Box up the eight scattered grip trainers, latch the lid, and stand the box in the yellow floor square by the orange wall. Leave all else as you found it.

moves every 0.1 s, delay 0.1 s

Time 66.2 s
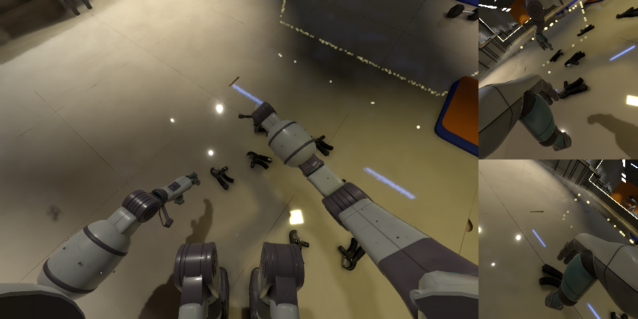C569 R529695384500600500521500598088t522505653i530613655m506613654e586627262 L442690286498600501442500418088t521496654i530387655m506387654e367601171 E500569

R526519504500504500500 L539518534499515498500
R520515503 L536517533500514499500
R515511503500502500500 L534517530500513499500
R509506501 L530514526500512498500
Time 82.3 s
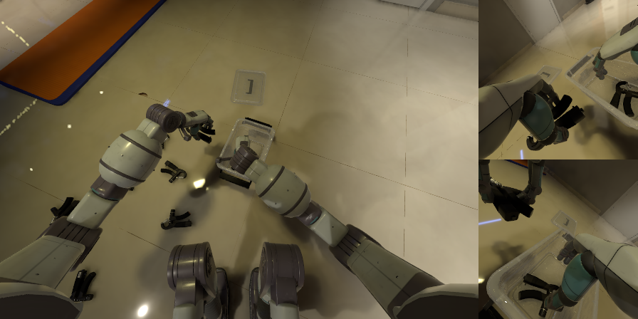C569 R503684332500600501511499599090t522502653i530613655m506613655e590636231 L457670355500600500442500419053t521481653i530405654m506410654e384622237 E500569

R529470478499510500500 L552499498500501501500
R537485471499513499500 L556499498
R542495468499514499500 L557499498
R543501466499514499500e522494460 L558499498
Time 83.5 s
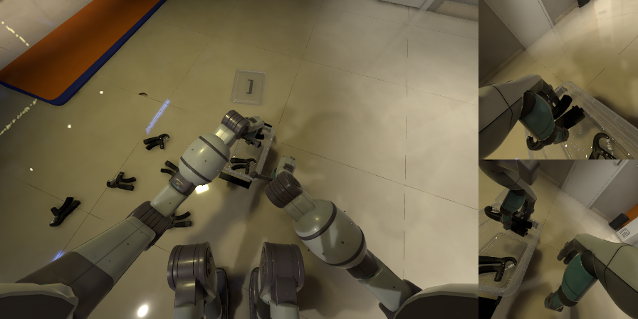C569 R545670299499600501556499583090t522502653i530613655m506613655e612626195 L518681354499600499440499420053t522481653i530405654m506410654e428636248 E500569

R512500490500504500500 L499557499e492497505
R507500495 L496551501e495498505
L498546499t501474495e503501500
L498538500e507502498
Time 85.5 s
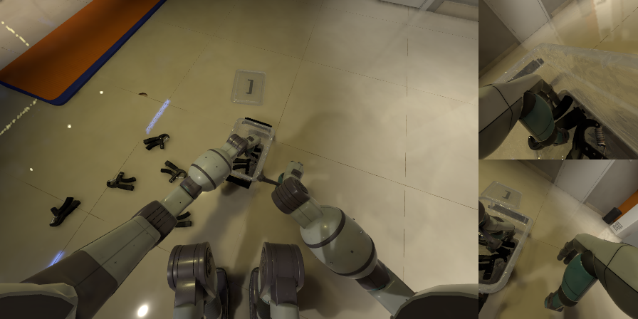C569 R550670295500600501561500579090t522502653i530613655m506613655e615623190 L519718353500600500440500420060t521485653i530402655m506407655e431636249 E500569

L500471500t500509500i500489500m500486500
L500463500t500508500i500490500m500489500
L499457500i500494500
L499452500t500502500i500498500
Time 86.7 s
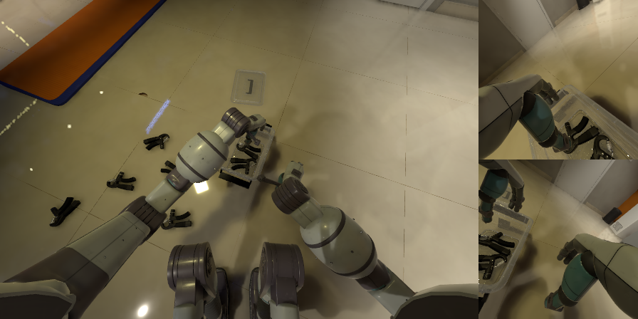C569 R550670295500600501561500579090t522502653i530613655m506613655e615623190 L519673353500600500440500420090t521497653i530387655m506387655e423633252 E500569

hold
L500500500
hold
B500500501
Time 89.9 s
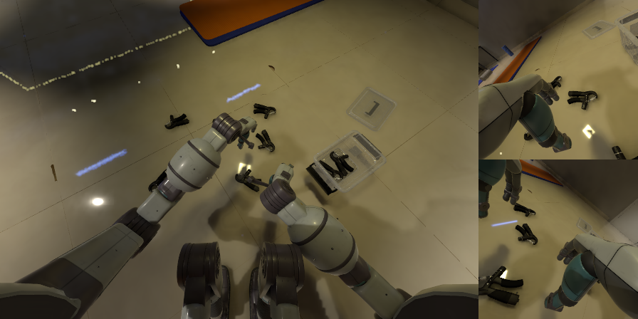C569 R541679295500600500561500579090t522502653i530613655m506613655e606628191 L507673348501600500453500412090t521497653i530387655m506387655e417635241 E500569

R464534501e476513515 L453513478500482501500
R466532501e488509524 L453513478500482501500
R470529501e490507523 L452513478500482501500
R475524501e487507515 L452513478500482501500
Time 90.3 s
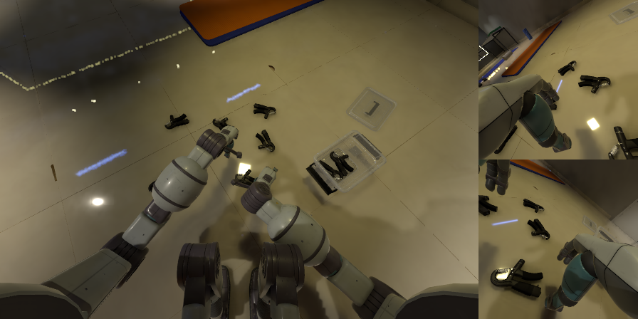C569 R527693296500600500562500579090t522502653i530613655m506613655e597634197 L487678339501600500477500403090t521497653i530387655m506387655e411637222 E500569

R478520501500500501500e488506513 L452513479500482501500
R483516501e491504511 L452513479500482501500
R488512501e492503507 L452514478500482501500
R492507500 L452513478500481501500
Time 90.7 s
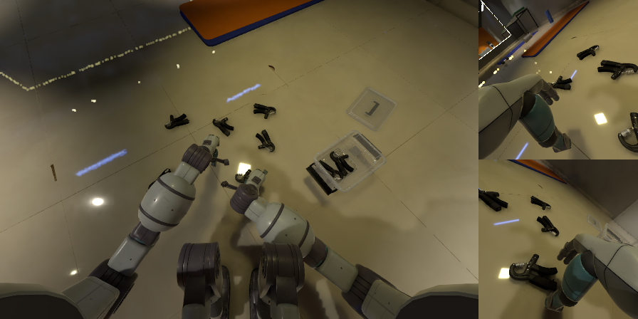C569 R518702296500600500562500579090t522502653i530613655m506613655e592636203 L467684330501600500503500400090t521497653i530387655m506387655e407635205 E500569

L453513478500481501500
L453513479500482501500
L453514479500482501500e502494469
L452513479499482501500
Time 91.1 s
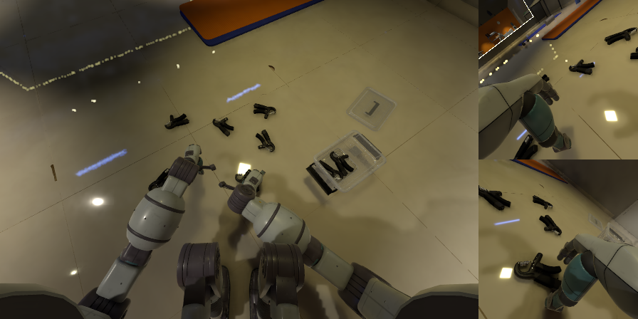C569 R516704296500600500562500579090t522502653i530613655m506613655e590637204 L447689321501600500529500404090t521497653i530387655m506387655e407633189 E500569

L452513478499482501500
L452513479500481501500
L452514479500481501500e510496477
L452514478500482501500e507495481
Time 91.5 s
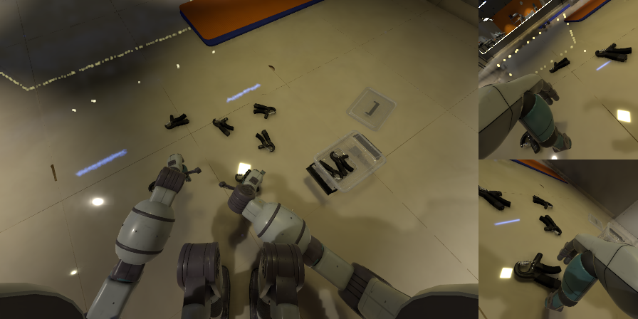C569 R516704296500600500562500579090t522502653i530613655m506613655e590637204 L427694312501600500553499415090t521497653i530387655m506387655e409631177 E500569

L453513479500482501500e507496483
L456512480500483501500
L460512482499484501500
L465510484499487501500
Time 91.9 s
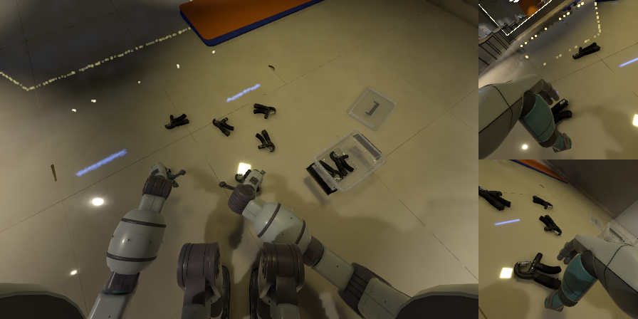C569 R516704296500600500562500579090t522502653i530613655m506613655e590637204 L407699303501600500573500431090t521497653i530387655m506387655e412629170 E500569

L471508487500489501500
L477507490500491501500e504500497
L483505492500493501500e502500499
L490502496
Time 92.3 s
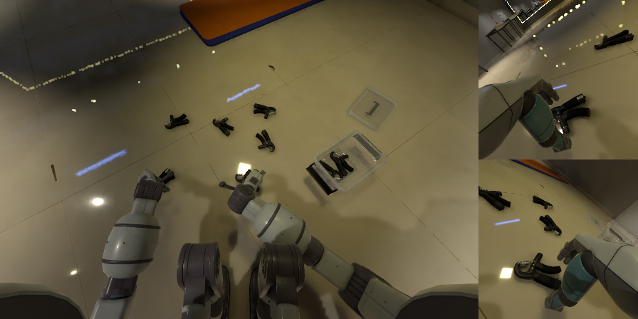C569 R516704296500600500562500579090t522502653i530613655m506613655e590637204 L395703297501600500583499444090t521497653i530387655m506387655e415629167 E500569

hold
hold
hold
hold
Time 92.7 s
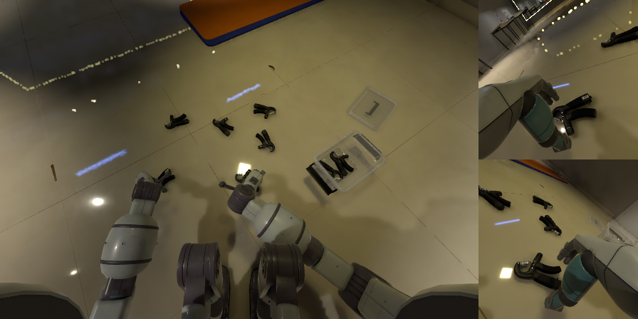C569 R516704296500600500562500579090t522502653i530613655m506613655e590637204 L392703296500600500585500447090t521497653i530387655m506387655e415629167 E500569

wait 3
R500505505 L499504505
R500511511500499500500 L498508510500499500500
R500519518500498500500 L495513516
R500525521500497500500e496502516 L493516521
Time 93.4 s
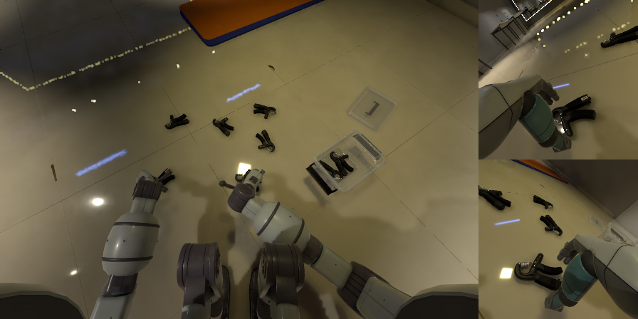C569 R516706298500600500561500579090t522502653i530613655m506613655e589637205 L392705298500600500585500447090t521497653i530387655m506387655e415630169 E500569

R500528516e496502514 L492519523
R500527509e496501509 L493522522500499500500
R499522503 L495523514
R499517501 L498522506
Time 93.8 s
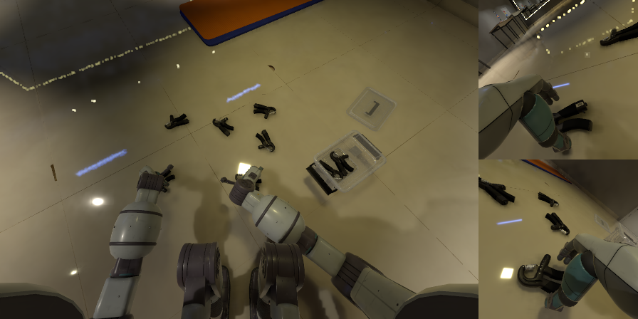C569 R516717305500600500559500581090t522502653i530613655m506613655e587638211 L389713307500600500586500448090t521497653i530387655m506387655e415633179 E500569

R500509500 L500518501
L500513500
L500507500
hold
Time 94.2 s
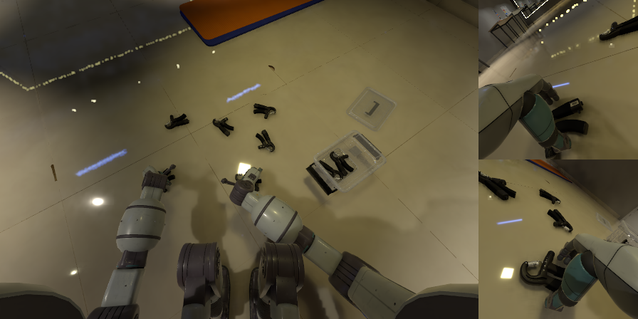C569 R516722305500600500559500581090t522502653i530613655m506613655e586638211 L388720308500600500586500449090t521497653i530387655m506387655e417635183 E500569

L501500500
hold
Rt500502500i500498500m500499500 Lt501498500i500501500m500502500
Rt500505500i500495500m500495500 Lt501494500i500505500m500505500
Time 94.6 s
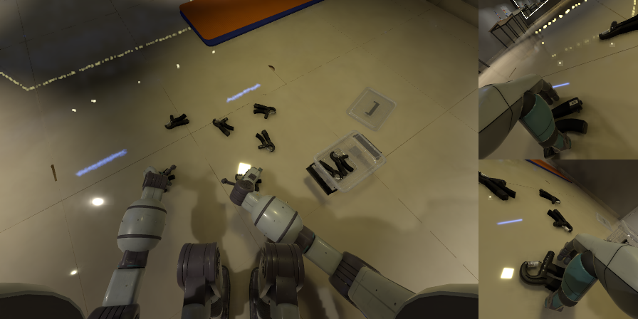C569 R516722305500600500559500581090t522502653i530613655m506613655e586638211 L388721308500600500586500448090t521497653i530387655m506387655e417635183 E500569

Ri500495500
Rt500505500i500495500m500495500 Lt500494500i500505500m500505500
Rt500504500i500495500m500495500 Lt500495500i500505500m500505500
Rt500504500i500495500m500495500 Lt500495500i500505500m500505500
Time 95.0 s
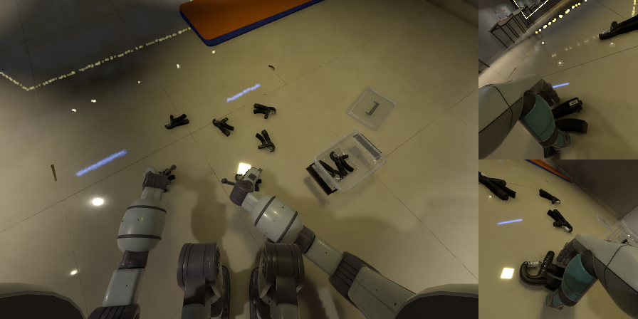C569 R516722305500600500559500581079t522508653i530607654m506608655e586638211 L388721308500600500586500448078t522491653i530392655m506393655e417635183 E500569

Rt500504500i500495500m500495500 Lt500495500i500505500m500505500
Rt500504500i500495500m500495500 Lt500495500i500505500m500505500
Rt500504500i500495500m500495500 Li500505500m500505500
Rt499504500i500495500m500494500 Lt500501500i500505500m500505500
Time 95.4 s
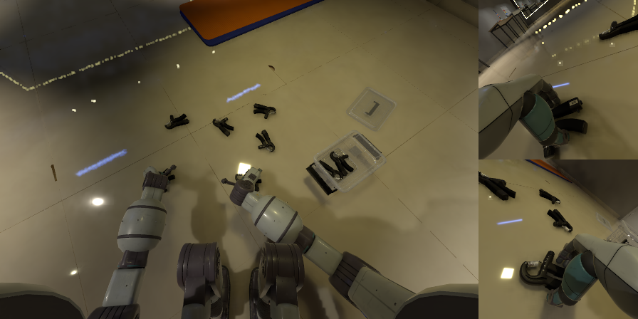C569 R516722305500600500559500581068t522512653i530600654m506602655e586638211 L388721308500600500586500448066t522486653i530399655m506399655e417635183 E500569

Rt499504500i500495500m500494500 Li500505500m500506500
Rt500504500i500495500m500494500 Li500505500m500506500
Rt500504500i500495500m500494500 Li500505500m500506500
Rt500499500i500495500m500499499 Li500505500m500506500
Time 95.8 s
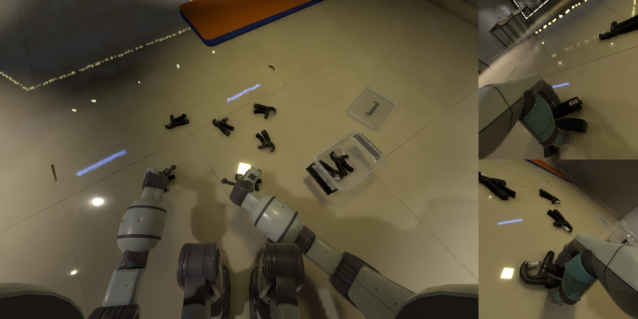C569 R516722305500600500559500581059t521516653i530594655m506596655e586638211 L388721308500600500586500448061t522487653i530405655m506406655e417635183 E500569

Ri500495500 Li500505500m500506500
Ri500495500 Li500505500m500500499
Ri500495500 Li500505500
Rt500507500i500498500m500498500 Li500505500
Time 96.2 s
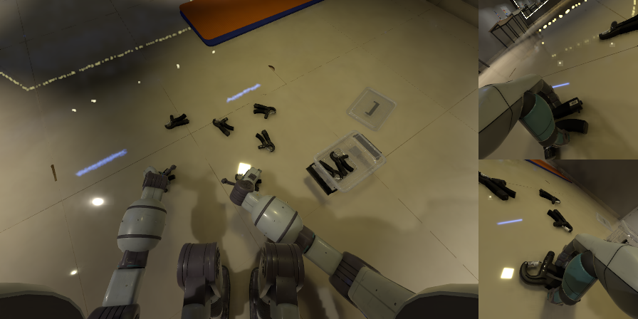C569 R516722305500600500559500581057t521514653i530589655m506595654e586638211 L388721308500600500586500448057t522487653i530410655m506410655e417635183 E500569

Rt501517498i500493498m500495499 Lt500489500i500505499m500505500
Rt502526496i500487496m500493498 Lt501479498i500510497m500508499
Rt502526496i500485496m500492498 Lt502471496i500515496m500510498
Rt502526496i500483496m500490498
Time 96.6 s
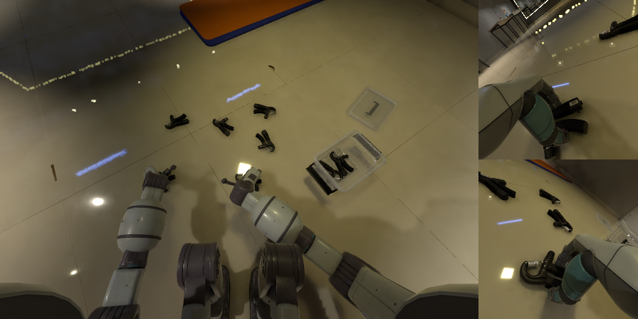C569 R516722305500600500559500581053t521518653i530589654m506594654e586638211 L388721308500600500586500448053t522485653i530412654m506411654e417635183 E500569

Lt501473496i500517496m500510497
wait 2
R500493500 L500493500
R500485501 L501485500e494498496
R500474505 L504475501500501500500
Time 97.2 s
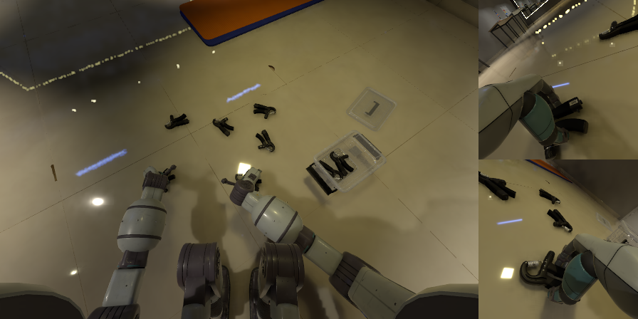C569 R516721305500600500559500581053t522518653i530588654m506593654e586638211 L389720308500600500586500449052t522484653i530412654m506412654e417635182 E500569

R500467510e506498506 L508470502500502500500
R500462521e504498515 L517468505500508500500
R501461531e499500523 L526469508499514500500
R501462539500500500500e496501528 L534472510499518500500
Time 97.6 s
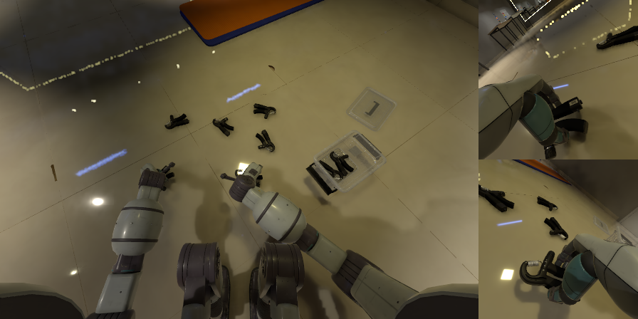C569 R516708309500600501559500581053t522518653i530588654m506593654e588638213 L392709309500600500583500444052t522484653i530412654m506412654e414633180 E500569

R501463543e495500531 L538473511500519500500
R501464544e493499534 L540474511500519499500
R501464543e492498535 L540474511500519499500
R501465542e492497535 L540475511500519499500
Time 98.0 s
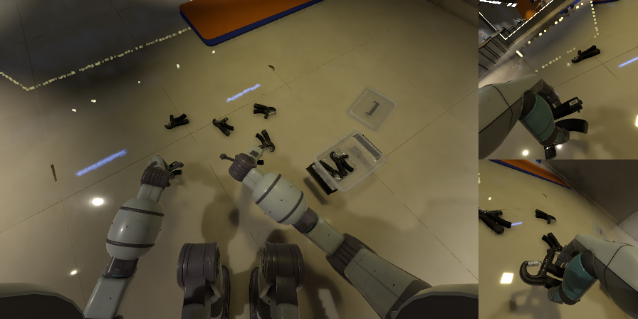C569 R516693327500600501559500581053t522518653i530588654m506593654e586638226 L407697314499600500566501425052t522484653i530412654m506412654e407631179 E500569

R502466542e492496534 L540474511500519499500
R501469538e492495532 L540474511500519499500
R501472534e492495529 L540474512500519499500
R501476528e494495524 L540475511500519499500
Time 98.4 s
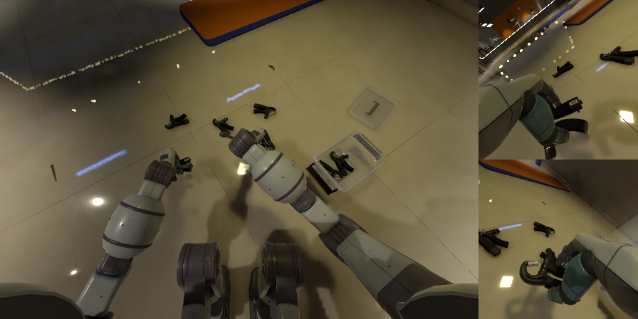C569 R517679344500600500559500581053t522518653i530588654m506593654e582636240 L424687318499600500543501410052t522484653i530412654m506412654e400629184 E500569

R501481523e495495520 L538475511500519499500
R500486516e496496515 L534477510499517499500
R500490512 L530479510499515499500
R500494506 L526483508500513499500
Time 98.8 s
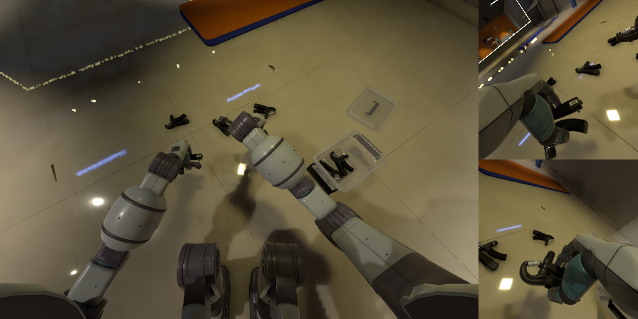C569 R517671354500600500559500581053t522518653i530588654m506593654e580634248 L440677323499600500518500402052t522484653i530412654m506412654e394628193 E500569

L522486506500510499500
L516489505500508499500
Rt501527495 L511492504500506499500
L505495502
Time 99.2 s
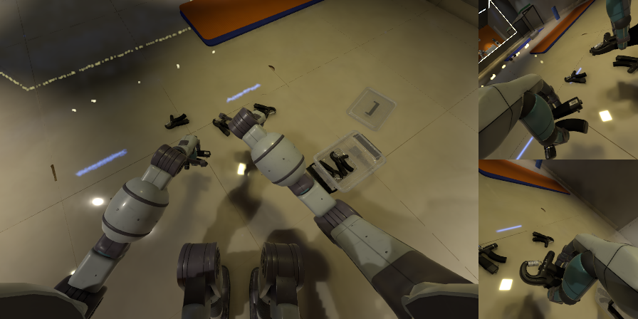C569 R517670355500600501559500581053t522518653i530588654m506593654e580634250 L449671325499600500503500400052t522484653i530412654m506412654e391628200 E500569

hold
hold
L500500500
B500499499
B503498493
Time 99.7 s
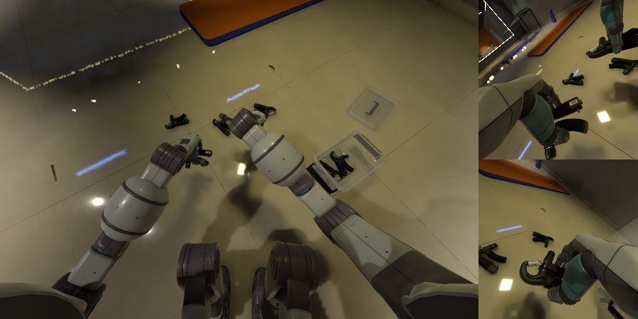C569 R517670355500600501559500581053t522518653i530588654m506593654e580634250 L451670326500600500500500400052t522484653i530412654m506412654e391628201 E500569

B507495481
B511491467
B515487455
B519484444
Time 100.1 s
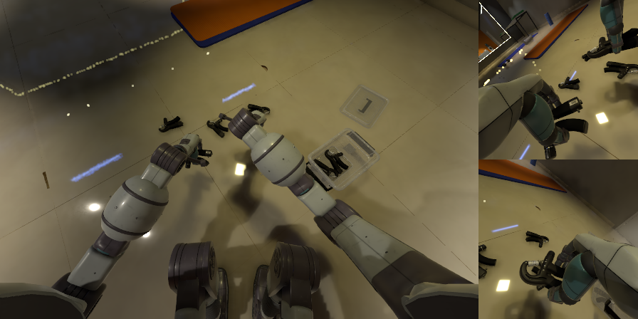C569 R517670355500600501559499581053t522518653i530588654m506593654e580634250 L451670326500600500500500400052t522484653i530412654m506412654e391628201 E500569

B522481435
B524479427
B526478423
B526477421
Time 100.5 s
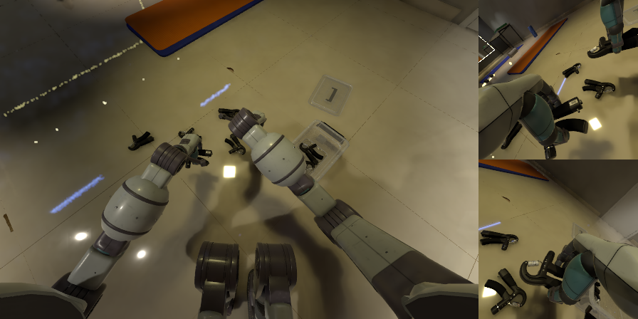C569 R517670355500600501559500581053t522518653i530588654m506593654e580634250 L451670326500600500500500400052t522484653i530412654m506412654e391628201 E500569

B526477423
B524478426
B522480432
B520483439
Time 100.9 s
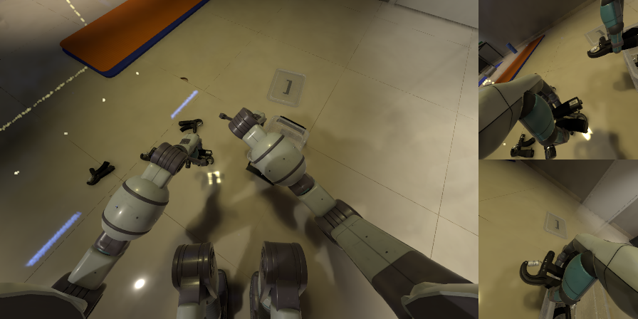C569 R517670355500600501559500581053t522518653i530588654m506593654e580634249 L451670326500600500500500400052t522484653i530412654m506412654e391628201 E500569

B517486450
B513490462
B508493475
hold
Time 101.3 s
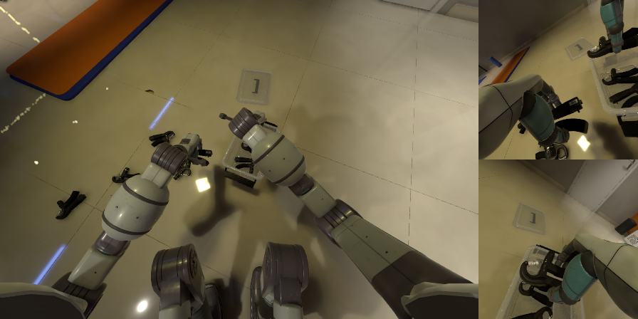C569 R517670355499600500559500581053t522518653i530588654m506593654e580634249 L450670326500600500501500400052t522484653i530412654m506412654e391628201 E500569

hold
hold
hold
hold
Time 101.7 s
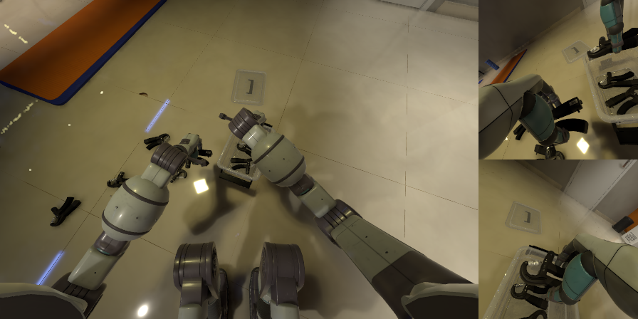C569 R517670355500600501559500581053t522518653i530588654m506593654e580634250 L451670326500600500500500400052t522484653i530412654m506412654e391628201 E500569

hold
hold
R500505500
R500513499500499500500
R500522499
